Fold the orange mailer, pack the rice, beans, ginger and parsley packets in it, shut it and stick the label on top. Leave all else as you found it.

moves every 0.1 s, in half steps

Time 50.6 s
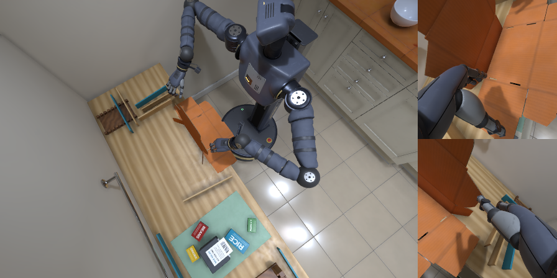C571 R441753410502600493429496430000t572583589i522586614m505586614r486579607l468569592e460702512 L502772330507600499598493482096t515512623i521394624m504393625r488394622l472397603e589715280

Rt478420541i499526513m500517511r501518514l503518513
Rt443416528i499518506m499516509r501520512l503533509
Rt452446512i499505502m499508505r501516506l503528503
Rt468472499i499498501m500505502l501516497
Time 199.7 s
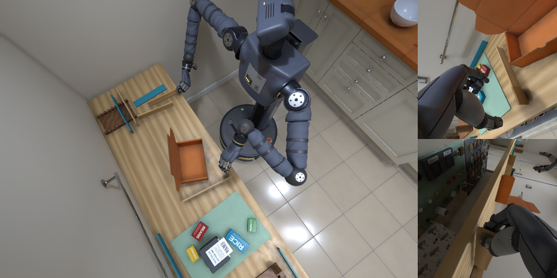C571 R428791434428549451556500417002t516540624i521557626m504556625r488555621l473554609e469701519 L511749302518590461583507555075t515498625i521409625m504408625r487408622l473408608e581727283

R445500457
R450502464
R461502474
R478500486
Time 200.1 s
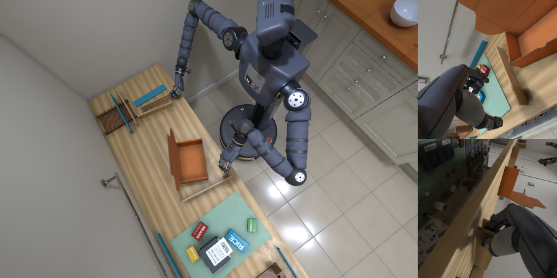C571 R418791427428549451556500417002t516540624i521557626m504556625r488555621l473554609e466707516 L511749302518590461583507555075t515498625i521409625m504408625r487408622l473408608e581727283

hold
hold
R502500501
hold
Rt500526487i498481492r500498499
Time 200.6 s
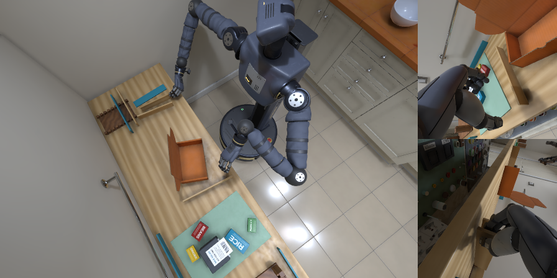C571 R418791426428549451556500417002t516540624i521557626m504556625r488555621l473554609e466708516 L511749302518590461583507555075t515498625i521409625m504408625r487408622l473408608e581727283

R500502500504500502500
R502504501511500505500
R501504498511500505500
R501504498
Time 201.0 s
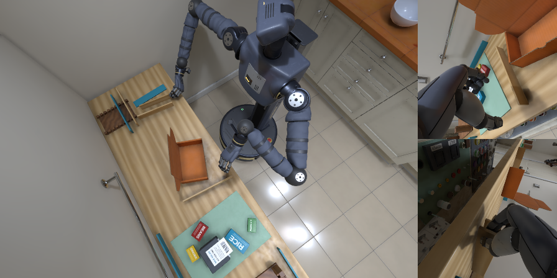C571 R418792427427550454556506417001t515540623i517558626m504556625r488554621l473554609e466708516 L511749302518590461583507555075t515498625i521409625m504408625r487408622l473408608e581727283

Rt500513495i502489496m500496498r500499500
Rt500499500i501500500m500499500r500501500
Rt500499500i500501500m500502500r500502500l500502500
Rt500498500i499503500m500503500r500503500l500503500
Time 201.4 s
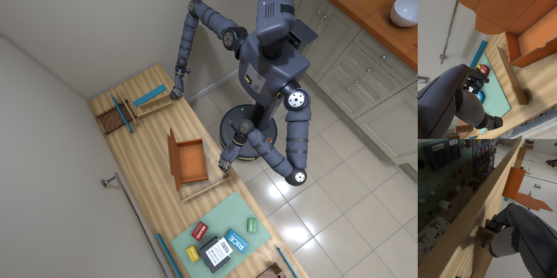C571 R418792426427550454556507418005t515538624i518559626m504557625r488555621l473554609e465708516 L511749302518590461583507555075t515498625i521409625m504408625r487408622l473408608e581727283

R500500500t500497500i499504500m500504500r500504500l500505500
Rt500491500i500507499m500508500r500508500l500509500
Rt500491500i502506499r500509501
Ri502503500l500508500
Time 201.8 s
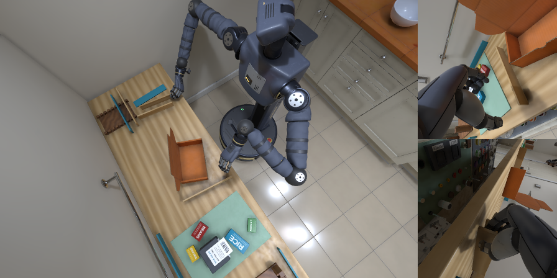C571 R418793426427550454556507418019t515531624i518566625m504565625r488563621l473563609e465708516 L511749302518590461583507555075t515498625i521409625m504408625r487408622l473408608e581727283

Ri503501500l500506500
hold
R506498505t500496501i501503500m500503500r500503500l500505500
R517492512i501503500l500503500
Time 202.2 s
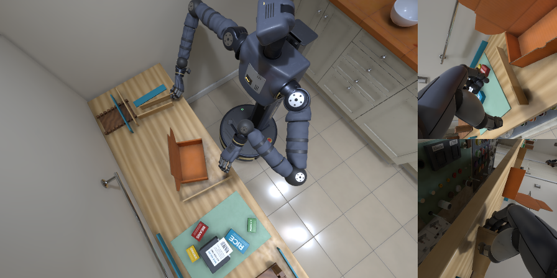C571 R418792427427550454556506418024t515527624i520567625m504567625r488567622l473570609e466708516 L511749302518590461583507555075t515498625i521409625m504408625r487408622l473408608e581727283

R528486521t500493500i500506500m500507500r500507500l500507500
R537482530t500494500l500505500
R532480536499500497500t500493500i500507500m500507500r500507500l500507500
R517482540497498497500
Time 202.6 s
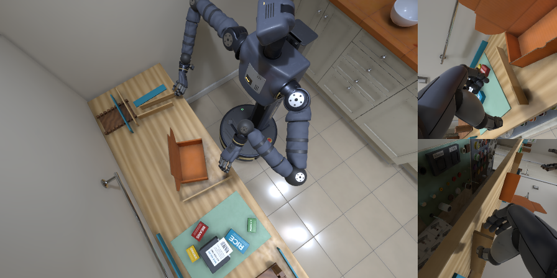C571 R425789433427550454556506417039t515520624i521574625m504574625r488575622l473577609e469700519 L511749302518590461583507555075t515498625i521409625m504408625r487408622l473408608e581727283

R496482542495498498500t500495500i500505500m500505500r500505500l500505500
R480486544492498494500
R472486542490498493500t500495500i500504500m500504500r500504500l500504500
R470486543492498494500r500503500
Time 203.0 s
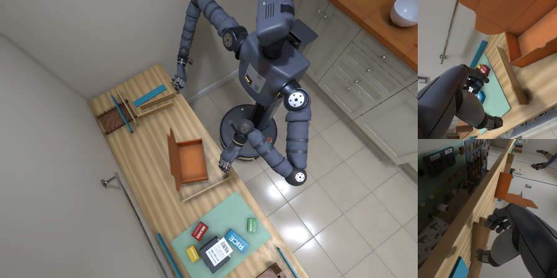C571 R422785442430550450558499418049t515515624i521579625m504580625r488580622l473582609e470695520 L511749302518590461583507555075t515498625i521409625m504408625r487408622l473408608e581727283

R471490540492500494500t500496500i500504500m500504500r500504500l500503500
R467492534494500495500l500502500
R462496522495500498500t501496500i500503500m500503500r500504500l500503500
R456500511496500498500
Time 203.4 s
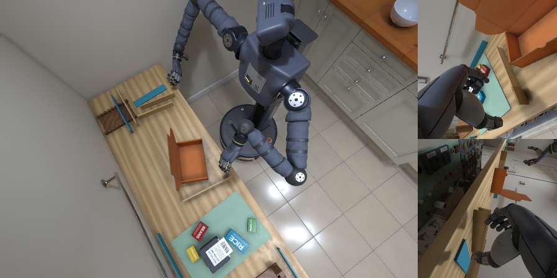C571 R416783449432550447558493419057t514511624i521583625m504583625r488583622l473585609e470695520 L511749302518590461583507555075t515498625i521409625m504408625r487408622l473408608e581727283

R452504500t500497500i500503500m500503500r500503500l501501500
R448506494t500498500l500501500
R461506494
R482504496l500501500
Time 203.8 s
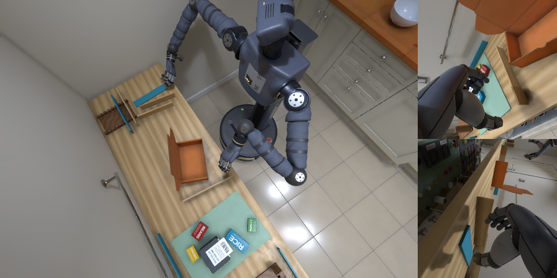C571 R405785449432550446558492419063t515508624i521586625m504586625r488587622l473588609e468702518 L511749302518590461583507555075t515498625i521409625m504408625r487408622l473408608e581727283

Rl500501500
hold
hold
R486526492
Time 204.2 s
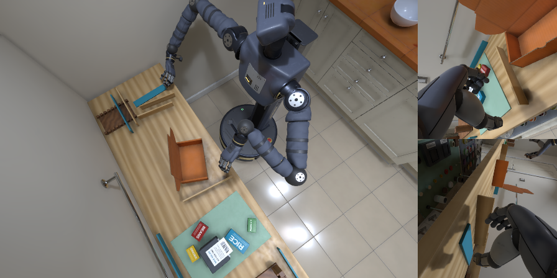C571 R404785448432550447558492419064t515507624i521586625m504586625r488587622l473589609e468702518 L511749302518590461583507555075t515498625i521409625m504408625r487408622l473408608e581727283

R474550484t500501500i500499500m500499500r500499500l500499500
R476550485
R486534492t500503500i500497500m500497500r500497500l500497500
R495518496t500505500m500499500
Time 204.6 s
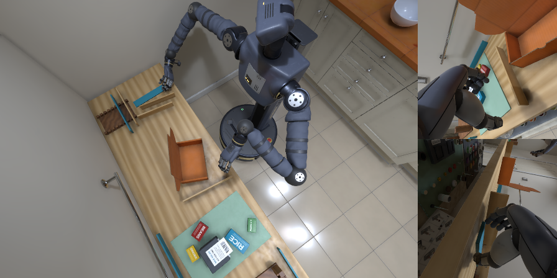C571 R399794446432550446558492419061t515508624i521585625m504585625r488585622l473587609e465713515 L510749302518590461583507555075t515498625i521409625m504408625r487408622l473408608e581727283

R501506498t500502500m500498500
Rt502505500i500497500
R500504500t502508500i500495500m500497500
Rt502509500i500494500r500494500l500494500
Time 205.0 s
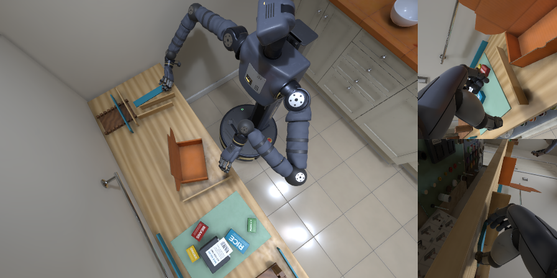C571 R399795445432550446558492419055t513513624i520583625m504583625r488584622l473586609e465713514 L511749302518590461583507555075t515498625i521409625m504408625r487408622l473408608e581727283

Rt502508500i501494500m500497500r500493500l500493500
Rt502507500i501494500m500496500r500493500l500493500
Ri501494500m500496500r500495500l500496500
Rt502506499i501493500m500497500r500496500l500496500
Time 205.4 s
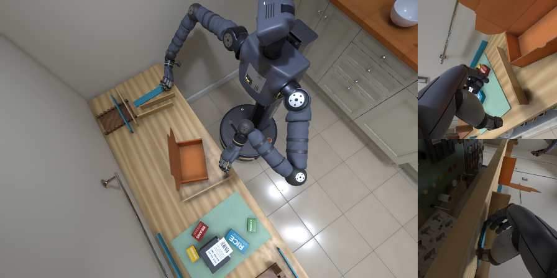C571 R400795445432550446558492419046t514518624i520580625m504578625r488576622l473577609e465713514 L511749302518590461583507555075t515498625i521409625m504408625r487408622l473408608e581727283

Rt502506499i501492500m500497500r500496500l500497500
Rt502506499l500497500
R506504505t501507499i501491499m500498499
R519502511r500499500
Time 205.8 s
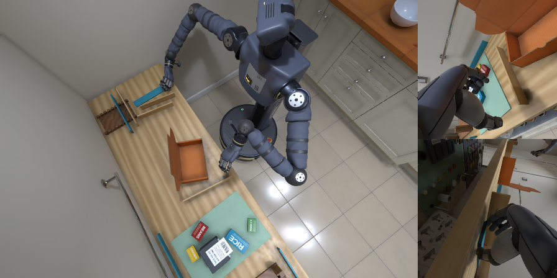C571 R400795445432550446558492419043t514519624i520580626m504575625r488572622l473574609e465713515 L511749302518590461583507555075t515498625i521409625m504408625r487408622l473408608e581727283

R536502516
R553502519
R561502521
R564502522500502500500
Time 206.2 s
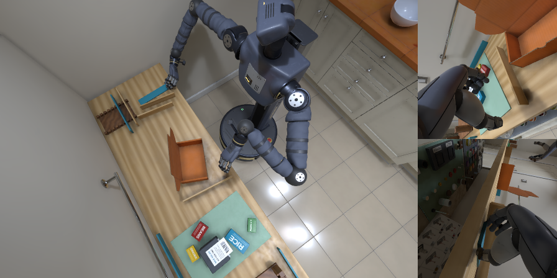C571 R410795449432550447558492419043t514518624i521579625m504575624r488571622l473573609e467707517 L511749302518590461583507555075t515498625i521409625m504408625r487408622l473408608e581727283

R565502521
R565502521
R557502519503500499500
R547502517
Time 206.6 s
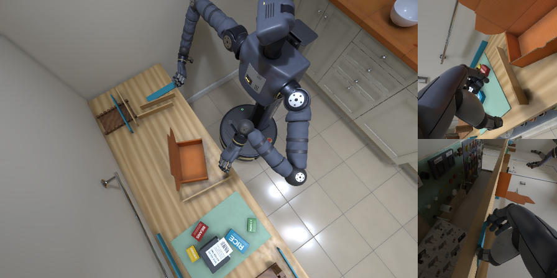C571 R422795453431550447557492418043t514518624i521579625m504575624r488571622l473573609e469700519 L511749302518590461583507555075t515498625i521409625m504408625r487408622l473408608e581727283

R530502511
R513500506500500500500
hold
hold
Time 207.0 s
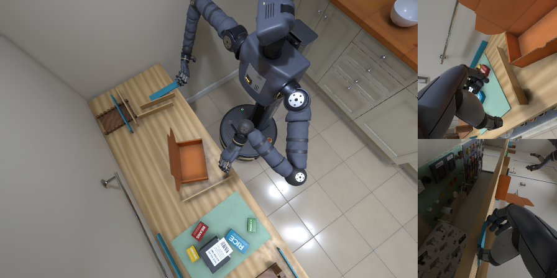C571 R426795455431550448556492418043t514518624i521579626m504575624r488571622l473573609e469698519 L511749302518590461583507555075t515498625i521409625m504408625r487408622l473408608e581727283

hold
Rt501504500i500496500
Rt500501500i500499500
Rt500499500i500501500m500502500r500502500l500502500
Rt500497500i500503500m500503500r500503500l500503500
Rt500496500i500504500m500505500r500505500l500505500
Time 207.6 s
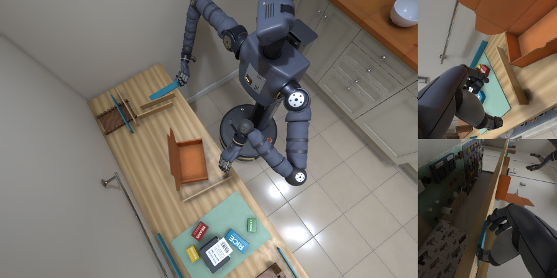C571 R426795455431550448556492418047t513517624i521581626m504576624r488573622l473575609e469698519 L511749302518590461583507555075t515498625i521409625m504408625r487408622l473408608e581727283

Rt501491500i500507500m500508501r500512500l500512500
Rt501493500i500504500r500512500l500509500
Ri500501500
Rm500502500l500503500
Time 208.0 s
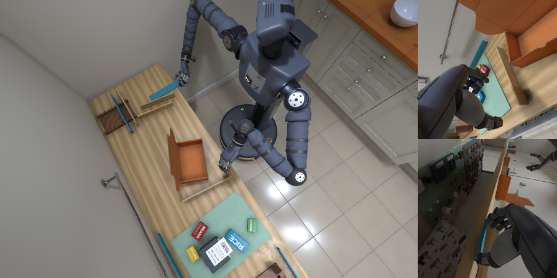C571 R426795455431550448556492418061t514509624i521586626m504584625r488585622l473585609e469698519 L511749302518590461583507555075t515498625i521409625m504408625r487408622l473408608e581727283

hold
R500502500493500497500t501500500
R500502500482500487500
R500502500473500481500
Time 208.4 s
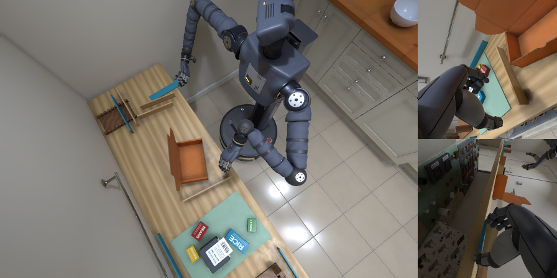C571 R426795455433549444556484419061t515508624i521585626m504585625r488586622l473588609e469700519 L511749302518590461583507555075t515498625i521409625m504408625r487408622l473408608e581727283

R498502499470500480500
R498504499471500481500r500499500
R498504499471500481500
R498504499470500480500t500502500m500499500r500498500l500498500
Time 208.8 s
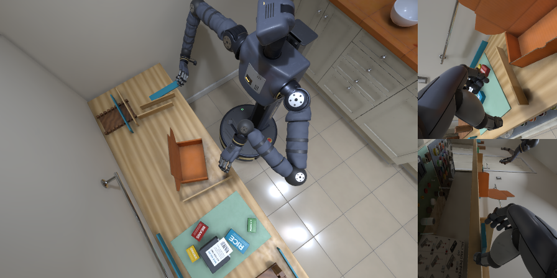C571 R426795454441546434552459425061t515509624i521585626m504585625r488586622l473588609e468710518 L511749302518590461583507555075t515498625i521409625m504408625r487408622l473408608e581727283

R500502500470500480500t500508500i500497500m500498500
R500502500471502481500t500501500i500501500m500499500r500497500l500497500e495544487
R498502499471502481500t500510500i500495500m500497500
R498502499471500481500t500501500i500497500m500497500r500497500l500498500
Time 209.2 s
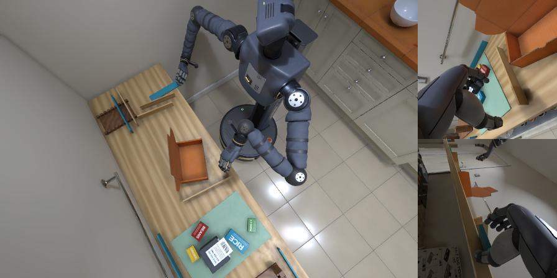C571 R426796454447538424543435437055t515514624i521584626m504583625r488583622l473585610e467719515 L511749302518590461583507555075t515498625i521409625m504408625r487408622l473408608e581727283

R500504500471500481500t500505500m500498500l500498500
R499504502471500481500t501512498i500494499m500495499r500497500l500497500
R499504502470500480500t500501500i500498500m500499500
R500504500470502480500t500508499i500494500m500496500r500496500l500496500
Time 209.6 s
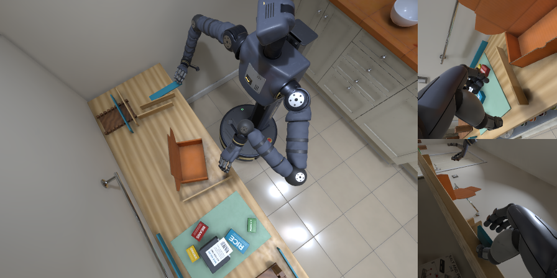C571 R426796454453528417532417454040t516523624i521578625m504579625r488580622l473581610e468730511 L511749302518590461583507555075t515498625i521409625m504408625r487408622l473408608e581727283

R501504498471502481500t499497500i500499500m500500501
R498504499471500481500t500508499i500495499m500498500r500495500l500496500
R498504499471500481500t500496501i500498500m500497500l500499500e503544473
R501504498471500481500t500499501i500496500m500495500r500495500l500497500
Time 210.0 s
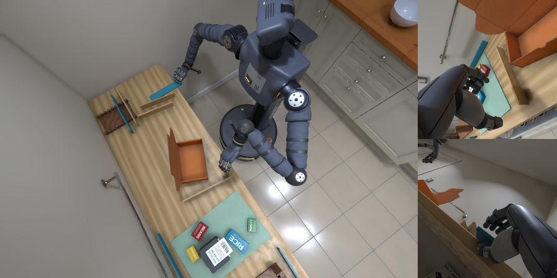C571 R427796454456517412518405473035t515525624i521574625m504577625r488575622l473577610e469740506 L511749302518590461583507555075t515498625i521409625m504408625r487408622l473408608e581727283

R501504498470502480500m500495500l500497500
R501506498470502480500t500503500i500495500m500495500r500495500
R501504498471500481500t500503500m500495500l500497500
R501504498478500486500t500507499m500498500l500496500e517532486
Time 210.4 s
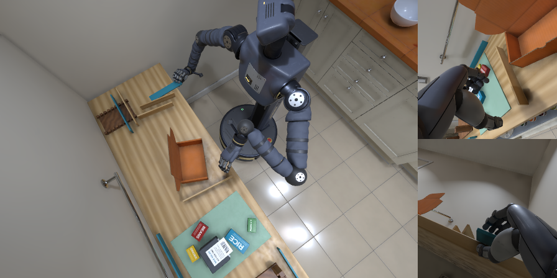C571 R427797453457503410503400495030t515524625i521569625m504570625r488569622l473574610e472749501 L511749302518590461583507555075t515498625i521409625m504408625r487408622l473408608e582727283

R500502500t500501500m500498500l500498500
Rl500498500
R499498502500500500500
R500500500
hold
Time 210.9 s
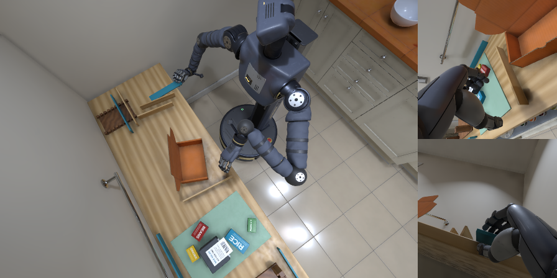C571 R427797453457500410500400500027t515526624i521568625m504568625r488569622l473571610e473751501 L511749302518590461583507555075t515498625i521409625m504408625r487408622l473408608e581727283

Rt500505500i500496500m500495500r500494500l500496500
hold
Rt500505500i500495500m500495500r500494500l500495500
Rt500504500i500495500m500495500r500494500l500495500
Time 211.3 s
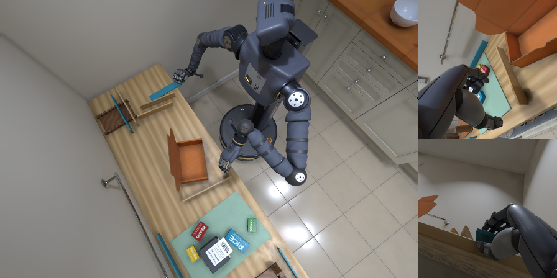C571 R427797453457500410500400500017t515531624i521563625m504563625r488562622l473566610e473751501 L511749302518590461583507555075t515498625i521409625m504408625r487408622l473408608e581727283

Rt500504500i500495500m500495500r500494500l500494500
Rt500504500i500495500m500495500r500494500l500494500
Rt500505500i500495500m500495500r500494499l500494500
Rt500505500i500495500m500495500r500499499l500494500
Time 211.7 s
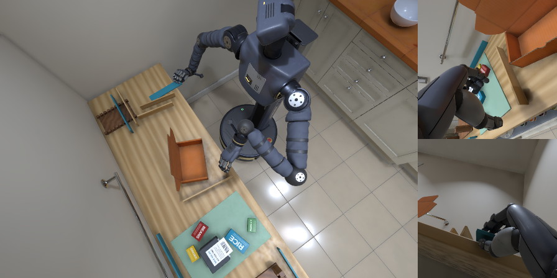C571 R427797453457500410500400500006t515536625i521557626m504557626r487557622l473558610e473751501 L511749302518590461583507555075t515498625i521409625m504408625r487408622l473408608e581727283

Rt500505500m500500499l500494499
Rt500506498i500497499m500498499r500498499
Rt501517493i499491496m500494497r500497499l500498500
Rt503526487i499485493m501490496r501496498
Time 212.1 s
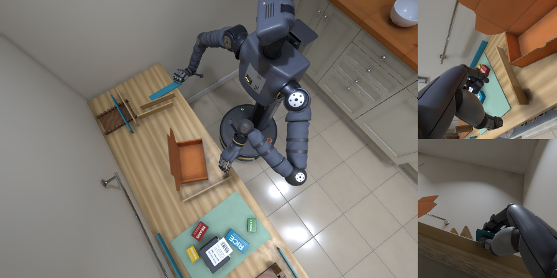C571 R427797453457500410500400500003t515538624i521557626m504557626r487557622l473553609e473751501 L511749302518590461583507555075t515498625i521409625m504408625r487408622l473408608e581727283

Rt503528486i499483492r501495498
Rm501490496l500499500
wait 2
R503496499511500509500t503528487m500490495
R501490498525500518500
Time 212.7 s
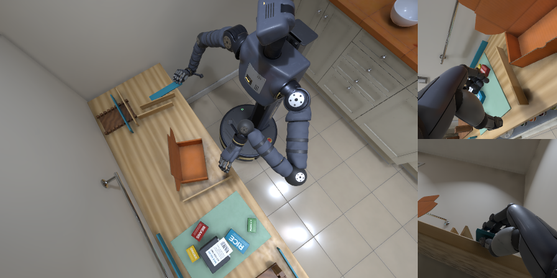C571 R427797453457502410503400497002t516539624i523556625m504556625r488556621l473552609e473750501 L511749302518590461583507555075t515498625i521409625m504408625r487408622l473408608e581727283

R500486500530500522500
R499488502530500522500
R500490500529500519500
R500490500529500519500
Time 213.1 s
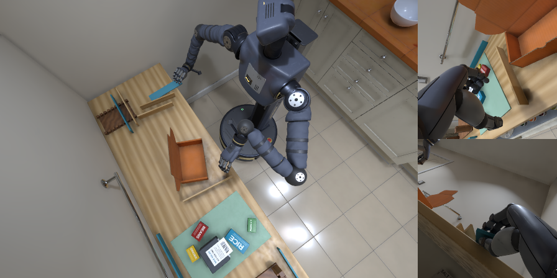C571 R427795453456513411517404477002t517539624i523556625m504556625r488555621l473552609e470740507 L511749302518590461583507555075t515498625i521409625m504408625r487408622l473408608e581727283

R500492500530500520500
R500492500530500520500
R502492501530500520500
R502492501530500520500
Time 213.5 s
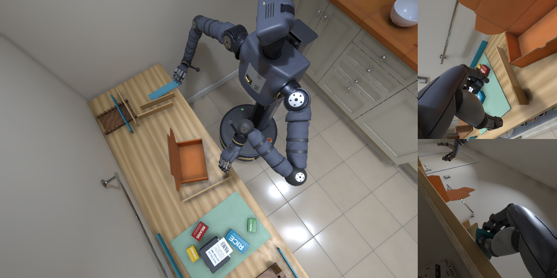C571 R427794453452527417532417454002t517539624i523556625m504556625r488555621l473552609e468729513 L511749302518590461583507555075t515498625i521409625m504408625r487408622l473408608e581727283

R502492501530500520500
R500494500530500520500
R500494500529500519500
R501494498529500519500i496483493r500498499
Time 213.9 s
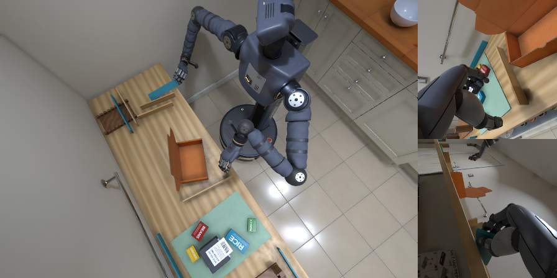C571 R426793454447536423542433439002t517539624i523556625m504556625r488555621l473552609e468717516 L511749302518590461583507555075t515498625i521409625m504408625r487408622l473408608e581727283

R501494498530500520500
R500494500530500520500
R500496500530500520500
R501496498529500519500t502526487i503480492m501492496r500499500
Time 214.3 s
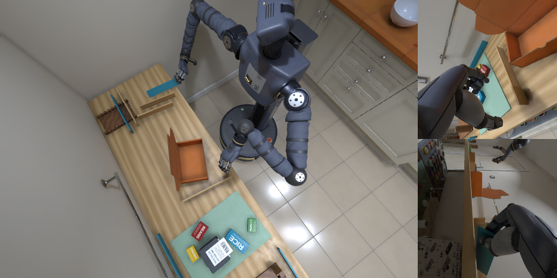C571 R426792454440545434552459425001t516540624i517558626m503555625r488553620l473552609e468707518 L511749302518590461583507555075t515498625i521409625m504408625r487408622l473408608e581727283

R497494497529500519500
R495494496530500520500
R495496496530500520500t499527487r500498499
R494496493527500519500
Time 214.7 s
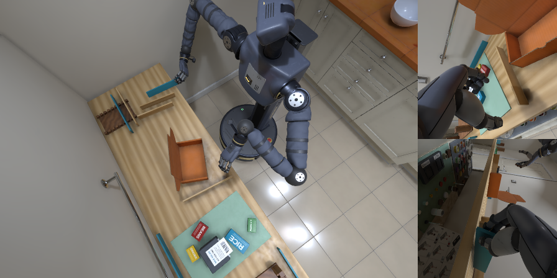C571 R425791453432548444556485419001t518539624i523557626m504555625r488554621l473552609e469698519 L511749302518590461583507555075t515498625i521409625m504408625r487408622l473408608e581727283

R482496485522500514500
R469496477516500509500
R453498468508500506500
R444500459
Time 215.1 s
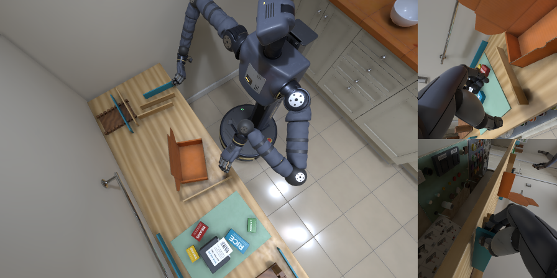C571 R419791449428549450557500418001t518539624i523557626m504555625r488554621l473552609e469697519 L511749302518590461583507555075t515498625i521409625m504408625r487408622l473408608e581727283

R441500456
R442500458
R452500465t498527487i497481491m501492496r501497499
R463502475
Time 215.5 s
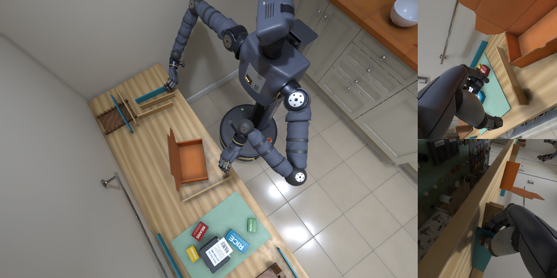C571 R406791440428549450557500418001t518539624i522557626m504555625r488554621l473552609e466707517 L511749302518590461583507555075t515498625i521409625m504408625r487408622l473408608e581727283

R480502486
hold
hold
Rt497526487r500497499
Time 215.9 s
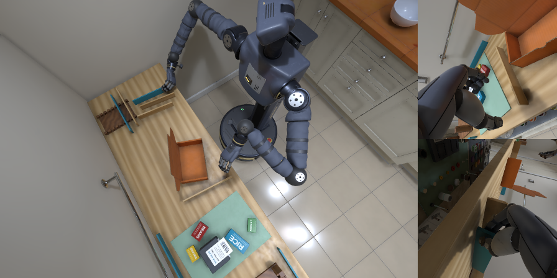C571 R404791438428549450557500418001t517540624i521557626m504555625r488553621l473552609e466709516 L511749302518590461583507555075t515498625i521409625m504408625r487408622l473408608e581727283

hold
hold
R501502498508500506500
R503504499517500512500
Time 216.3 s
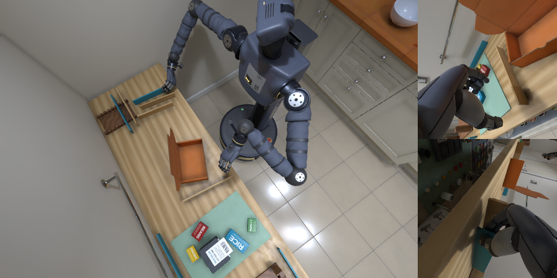C571 R404792438427549453557505418001t517539624i521557626m504555625r488553621l473552609e466709516 L511749302518590461583507555075t515498625i521409625m504408625r487408622l473408608e581727283

hold
R500502500505500502500t497520491i499485494m500495497
R500502500502500501500t499507497i500495498m500498499r500499500
Rt500499500i500501500m500501500r500501500l500501500
